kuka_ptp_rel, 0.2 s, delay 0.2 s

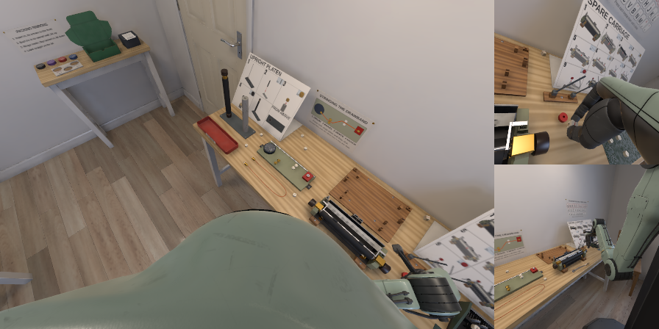R joints 81 7 117 2 -84 -3, 193 -512 83, 1 -5 -100, 22 -97 5, 0, tips 19 42 148, 22 68 150, 8 53 78, -13 50 69. Torso joints 614. Base. Camera 99 10 801, 54 8 -84, 15 -99 0

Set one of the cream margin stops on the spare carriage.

PTP_REL {A1 -2.97, A2 -0.63, A3 1.69, A4 2.96, A5 -1.54, A6 -3.77}
GRIP(0.0)
